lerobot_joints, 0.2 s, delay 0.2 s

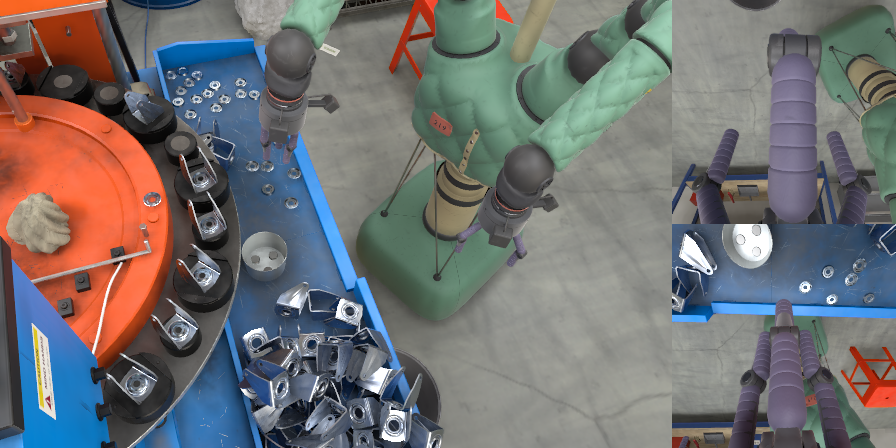R joints -12 46 -5 73 -26 68 12, 660 -118 1031, 9 -6 -99, 16 -98 7, 30. L joints 6 14 12 104 -26 51 11, 481 276 964, 0 0 -100, 0 -100 0, 102. Torso joints 185. Camera 1125 430 1940, -40 -33 -85, -71 70 6
{"right_j1.pos": -12.5, "right_j2.pos": 46.2, "right_j3.pos": -5.3, "right_j4.pos": 72.6, "right_j5.pos": -25.9, "right_j6.pos": 68.3, "right_j7.pos": 12.1, "right_grip.pos": 30, "left_j1.pos": 6.3, "left_j2.pos": 14.1, "left_j3.pos": 11.6, "left_j4.pos": 104.5, "left_j5.pos": -26.1, "left_j6.pos": 50.5, "left_j7.pos": 10.6, "left_grip.pos": 100, "t1.pos": 185.1}

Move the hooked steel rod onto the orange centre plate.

{"right_j1.pos": -13.5, "right_j2.pos": 47.6, "right_j3.pos": -4.8, "right_j4.pos": 70.9, "right_j5.pos": -38.2, "right_j6.pos": 57.9, "right_j7.pos": -4.7, "right_grip.pos": 30, "left_j1.pos": 6.3, "left_j2.pos": 14.1, "left_j3.pos": 11.6, "left_j4.pos": 104.5, "left_j5.pos": -26.1, "left_j6.pos": 50.5, "left_j7.pos": 10.6, "left_grip.pos": 100, "t1.pos": 185.1}
